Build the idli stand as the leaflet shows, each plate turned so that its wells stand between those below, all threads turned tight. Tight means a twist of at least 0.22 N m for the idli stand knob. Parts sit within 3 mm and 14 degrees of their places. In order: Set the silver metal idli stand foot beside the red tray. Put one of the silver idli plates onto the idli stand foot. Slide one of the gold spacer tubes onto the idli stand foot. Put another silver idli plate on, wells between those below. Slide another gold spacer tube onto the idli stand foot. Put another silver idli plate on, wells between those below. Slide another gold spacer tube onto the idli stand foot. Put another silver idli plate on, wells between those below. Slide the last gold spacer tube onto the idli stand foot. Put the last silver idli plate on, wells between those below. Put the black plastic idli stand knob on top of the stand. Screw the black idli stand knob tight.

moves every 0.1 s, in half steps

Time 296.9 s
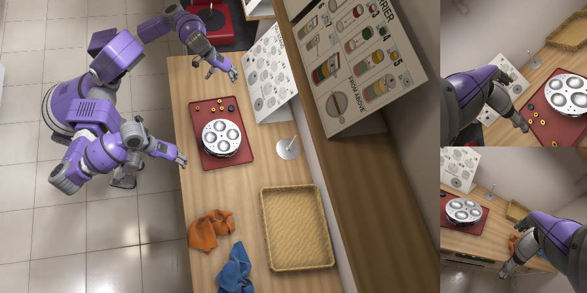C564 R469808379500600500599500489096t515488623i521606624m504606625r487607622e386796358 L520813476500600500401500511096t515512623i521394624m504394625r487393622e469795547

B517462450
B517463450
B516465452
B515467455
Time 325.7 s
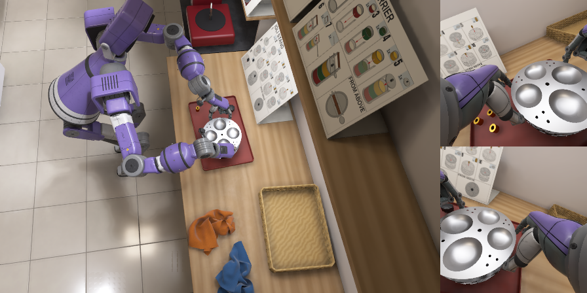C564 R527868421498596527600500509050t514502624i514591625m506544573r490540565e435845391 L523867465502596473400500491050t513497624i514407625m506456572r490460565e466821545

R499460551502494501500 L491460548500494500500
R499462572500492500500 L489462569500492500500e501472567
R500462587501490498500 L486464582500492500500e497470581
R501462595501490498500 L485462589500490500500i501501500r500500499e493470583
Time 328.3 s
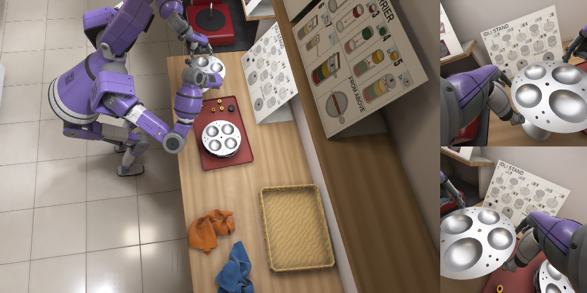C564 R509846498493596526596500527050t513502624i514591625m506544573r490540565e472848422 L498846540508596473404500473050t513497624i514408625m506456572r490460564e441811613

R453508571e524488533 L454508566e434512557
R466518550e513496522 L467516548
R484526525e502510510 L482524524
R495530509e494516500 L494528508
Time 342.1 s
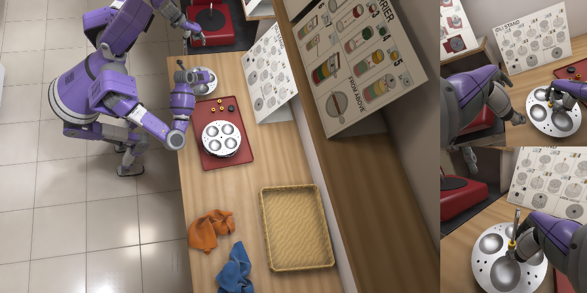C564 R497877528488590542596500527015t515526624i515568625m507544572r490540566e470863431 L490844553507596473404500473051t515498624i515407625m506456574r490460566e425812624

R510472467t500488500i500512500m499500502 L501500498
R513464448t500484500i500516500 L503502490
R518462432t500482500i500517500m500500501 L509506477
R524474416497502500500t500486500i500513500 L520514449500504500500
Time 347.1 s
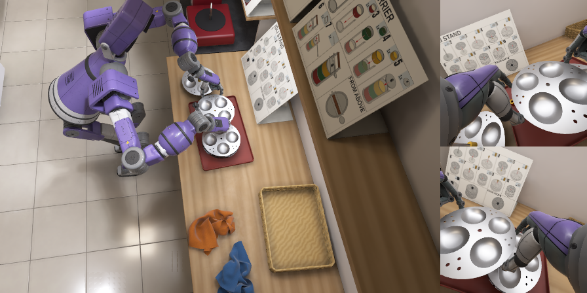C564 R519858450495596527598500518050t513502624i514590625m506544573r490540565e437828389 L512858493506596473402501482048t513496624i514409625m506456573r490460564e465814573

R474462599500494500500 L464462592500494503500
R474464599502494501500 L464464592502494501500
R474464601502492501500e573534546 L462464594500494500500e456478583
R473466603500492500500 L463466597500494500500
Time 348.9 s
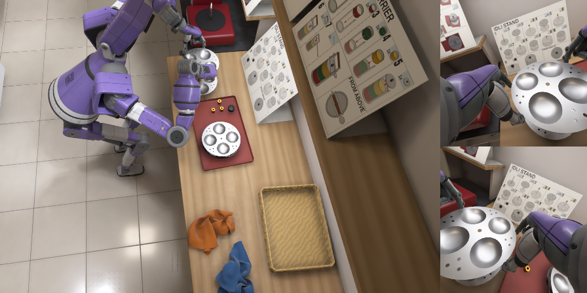C564 R504846508492596526595500531050t513501624i514590625m506544573r490540565e477841425 L491846549508596474405500469048t513496624i514409625m506456573r490460564e430812622

R499512502 L501512498
R499522502e492508488 L500522497
R499526502 L498524499
R499520502 L500520500
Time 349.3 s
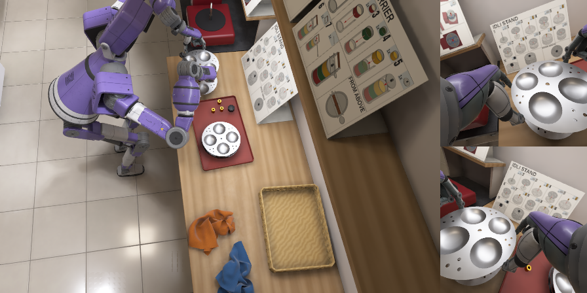C564 R504849508492596526595500531050t513501624i514590625m506544573r490540565e475843424 L491849549508596474405500470048t513496624i514409625m506456573r490460564e430814622

R499512502 L500514500
hold
hold
R502500501
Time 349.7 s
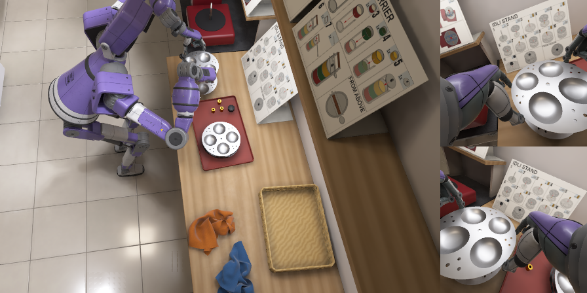C564 R504851508491596526595500531050t513501624i514590625m506544573r490540565e475844423 L491851549508596474405500470048t513496624i514409625m506456573r490460564e430815622

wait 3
L500500497
R499500502
R500502500 L500502497
R500504500 L500504497
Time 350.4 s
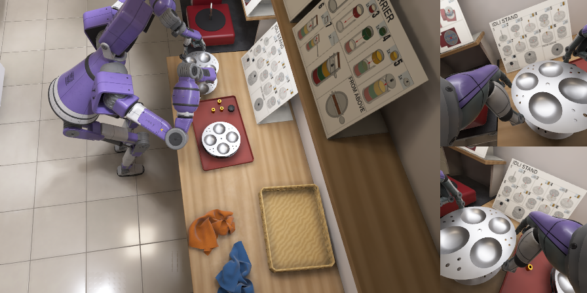C564 R504852508491596526595500531050t513501624i514590625m506544573r490540565e475844423 L491852549508596474405500469048t513496624i514409625m506456573r490460564e430815622

R499506502 L500506497
R499506502
L500502500
hold
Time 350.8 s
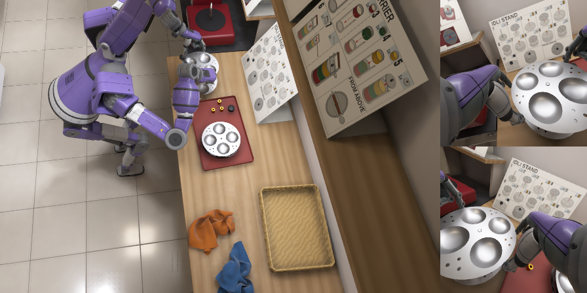C564 R504852508492596526595500531050t513501624i514590625m506544573r490540565e474844423 L491853549508596474405500469048t513496624i514409625m506456573r490460564e430816622

hold
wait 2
R500516500 L500514497
R500532500 L500532497
R500548503 L500548497e500520503
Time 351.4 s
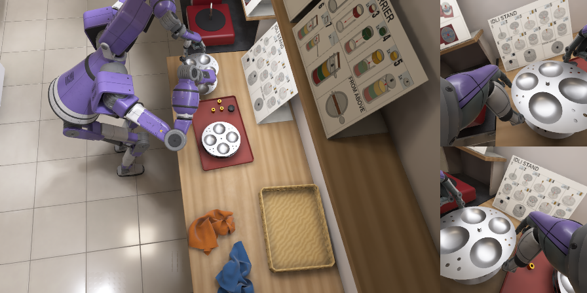C564 R504856508491596526595500531050t513501624i514590625m506544573r490540565e473846422 L491856549508596474405500470048t513496624i514409625m506456573r490460564e431818622

R500558503 L500556500e500522500
R499562502 L500560500e499530504
R499560502 L500560497e502530501
R499552502 L500550497
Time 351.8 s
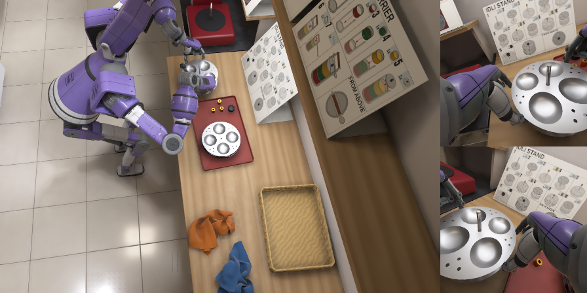C564 R504869508491596525595501531050t513501624i514590625m506544573r490540565e469852420 L491869549508596474405500470049t513496624i514409625m506456573r490460564e430823623

R500536500 L500536497
R499528502 L498528499
R500520500m500500499 L500518500
R501512496i501500500m501500500 L497512503t502500501i501501501
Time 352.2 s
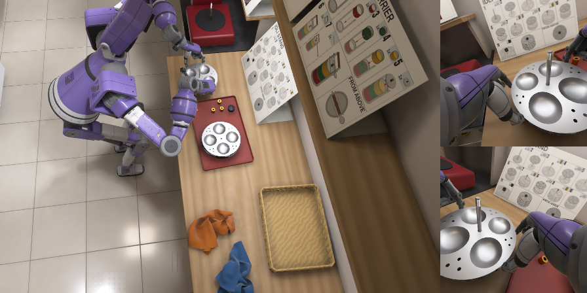C564 R504875508491596526595500531050t513501624i514590625m506544573r490540565e467855418 L491875549508596474405500470048t513496624i514409625m506456573r490460564e430827623

R503504490t502500500i501501500m500500501r500500501 L496504507t502501500i501499500m500500501r500500501
R506502484t501500500i501502500m500500502 L494502516t502502500m500500502r500500502
R507502480 L493502520t500502500
Li500499500
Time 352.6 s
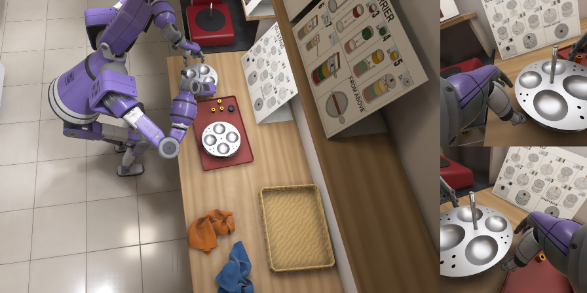C564 R505876505491596526595500531051t515501624i515592625m506544574r490540566e465854416 L490876552509596474405500470050t515498624i515408625m506456574r490460566e427827625

R502500494 L499500504t500501500
hold
hold
R501482496 L499480504
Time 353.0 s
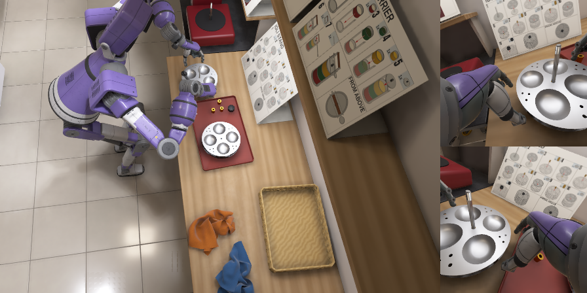C564 R505876504491596526595500531051t515501624i515592625m506544574r490540566e465854415 L490876553509596474405500470052t515499624i515408625m506456574r490460566e427827625

R503466487503504500500t500503500i500496500 L498456506
R509470471504514501500t500508500i500490500 L498432506e493460502
R514482459507524501500t500512500i500487500 L502416504500502500500
R516496453509530502500t500512500i500487500 L504406501500504500500
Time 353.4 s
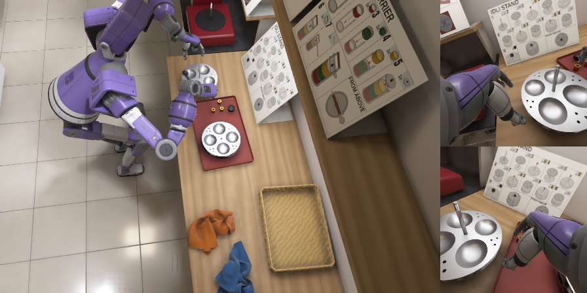C564 R507870499494595530598500521040t515508624i515583625m506544574r490540566e463851411 L489862554509596474405500470052t515499624i515408625m506456574r490460566e425820626

R517508452509532502500t500511500i500488500 L504404498500504500500
R517510449510532501500t500509500i500495500 L504418498500504500500
R517510449510532501500t500503500 L503442497e501470496
R517510449511532499500t500498500i500499500m500500499 L501468498
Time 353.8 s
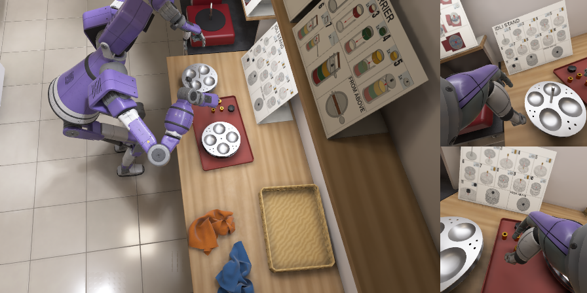C564 R511872488501593538600500497024t515520624i515573625m506544574r490540566e456849404 L490845553508596473404500473052t515499624i515408625m506456574r490460566e425812625

R516508453510532498500t500500499m499500500
R513508463507526498500t500501500i500499500m499500500
R508506475504516498500t500502500m500500499
R503504487503508500500t500503500i500499500m501500500
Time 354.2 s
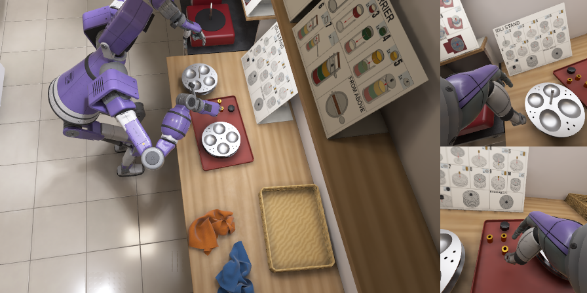C564 R514873480510590542598500478023t515519624i516572625m506544574r490540566e450848400 L490843553508596473404500473052t515499624i515408625m506456574r490460566e425812625

Rt500501500
Rt500502500m500500501
Rt500501500
Rm500500499r500500499
Ri500499500m500501500r500500501
Rt500501500m500500499r500500499
hold
Rt499500500i499500500m500500501r500500501
Rr500500501
R502502501t500502500i500498500
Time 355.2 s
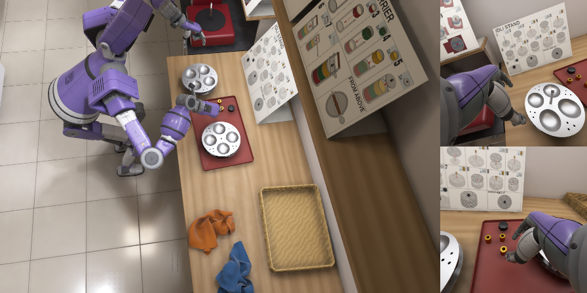C564 R514873479510590542597500477020t515522624i515571625m506544574r490540566e450847399 L490844553508596473404500473052t515499624i515408625m506456574r490460566e425812625

R502514507e506504505
R502526513t501504499i501496499m500500497r500501498e508512509
R503530515500502500500t500501500i500499500m499500500r500501500e508520512
R501534517t500503500i500497500m500500499r500500499e507522514
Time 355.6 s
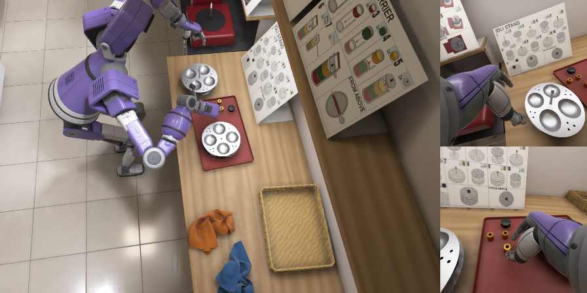C564 R515879482510590542597500476016t515525624i516568625m506544573r490541565e451850401 L490843553508596473404500473052t515499624i515408625m506456574r490460566e425812624

R503530515t499500501i499500501m500500502r500499501
R502524513t500502500i500498500m500500501
R502514507t500504499i500496499m500500498r500500498
R502506501t500504500i500495500m500500501r500500501
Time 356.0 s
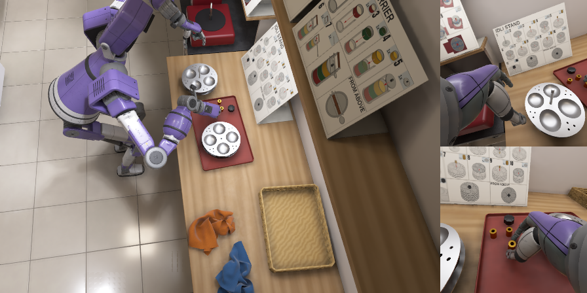C564 R515883484510590542597500476011t515528624i516565625m506544573r490540565e452854403 L490843553508596473404500473052t515499624i515408625m506456574r490460566e425812624

R500502500t500503500m500500501r500500501
Rt500502501i500497501
Rt500503500i500495500
Rt500504500i501494500
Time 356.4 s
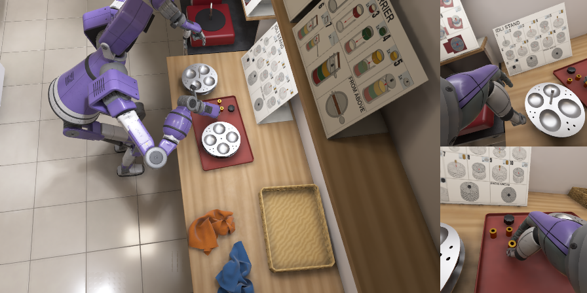C564 R515883484510590542597500476006t515531624i515561626m506543574r490540566e452854403 L490844553508596473404500473052t515499624i515408625m506456574r490460566e425812624

Rt500505500i501493500
Rt500503499i500496498
Rt500504499i500495498m500500497r500500498
Rr500500497
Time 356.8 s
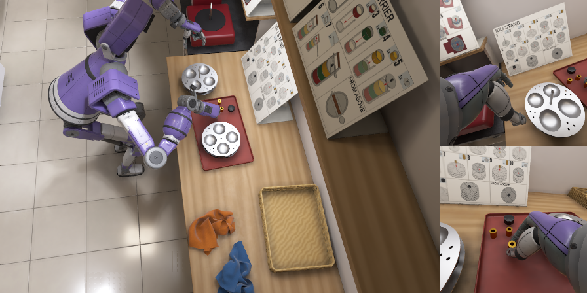C564 R515883484510590542597500476006t515531625i516559626m506544573r490540565e452854403 L490844553508596473404500473052t515499624i515408625m506456574r490460566e425812624

R500498500i501496499m500500497
R497482503500498500500m500500497r500500497
R495462509500496500500
R491448526500492500500
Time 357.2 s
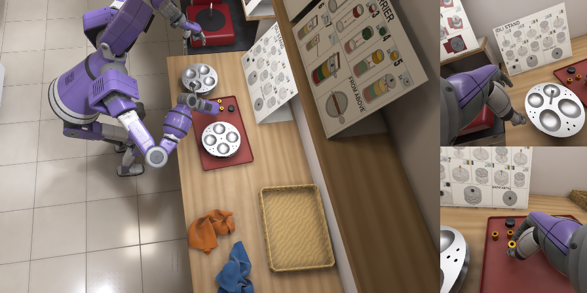C564 R514878486509590542598500478006t515531625i516559626m506544570r490540562e453853403 L490844553508596473404500473052t515499624i515408625m506456574r490460566e425812624

R484442544500486500500t501505499m500500498r500501499
R477438559499480502500
R473436569499476502500
R473438572500474500500e554488551
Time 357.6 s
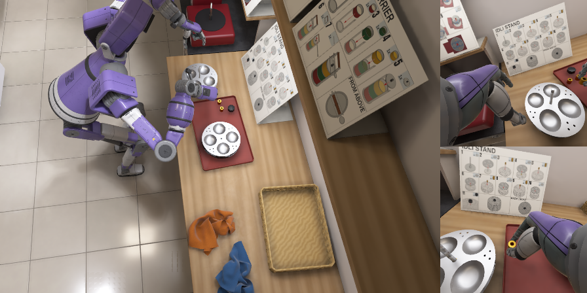C564 R509864499503590543600500494005t515531625i516559626m506544568r490541561e463853412 L490844553508596473404500473052t515499624i515408625m506456574r490460566e425812624

R472438573500474500500
R473436572500476500500
R472438573500476500500
R470442576502474501500
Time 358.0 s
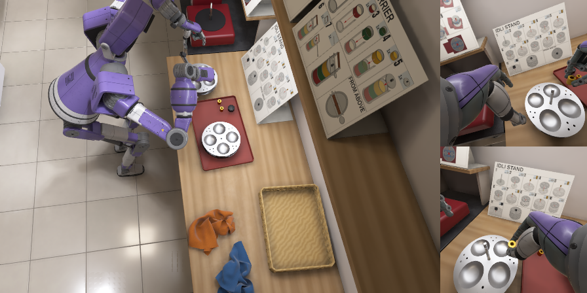C564 R503851515495590542599500512005t515531625i516559626m506544568r490541561e475849426 L490844553508596473404500473052t515499624i515408625m506456574r490460566e425812624

R472452573502474501500
R476468563500478500500
R483488545501484498500
R491498523t502505499i500497499
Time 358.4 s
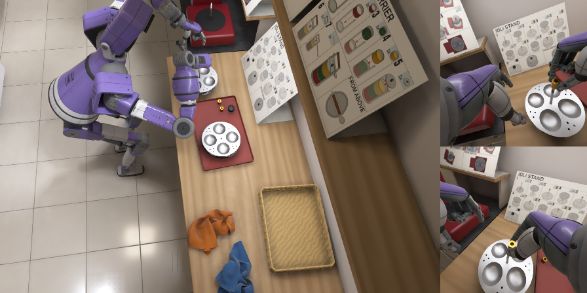C564 R498845528488590542596500527005t515531625i516559626m506544568r490541561e481846438 L490844553508596473404500473052t515499624i515408625m506456574r490460566e425812624

R496500507
hold
hold
hold
hold
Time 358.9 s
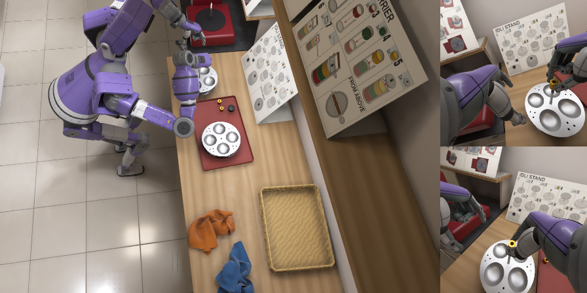C564 R498845528489590542596500527005t516532625i516560626m506544568r490541561e481846439 L490844553508596473404500473052t515499624i515408625m506456574r490460566e425812624

hold
hold
R500508500
R500514500499500502500
R500516500
